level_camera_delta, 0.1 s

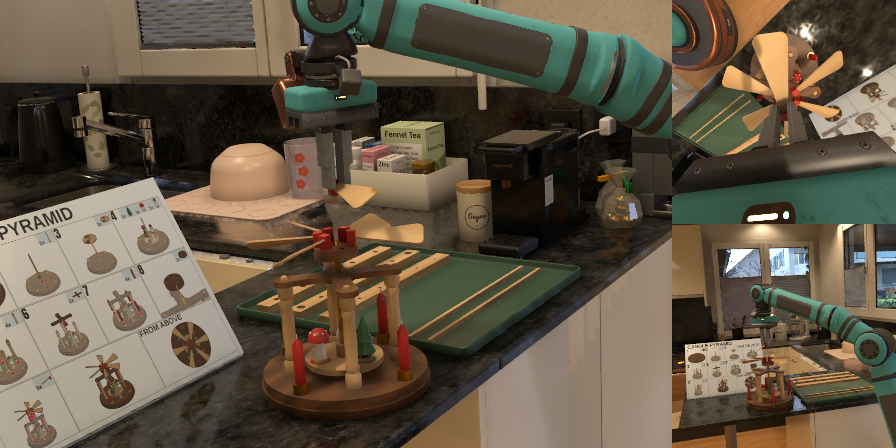R -20 267 1275, -2 100 2, -86 -1 -51, 11. Camera 1469, -2 25 97, 100 8 0

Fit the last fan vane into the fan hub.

R503534485500504500497
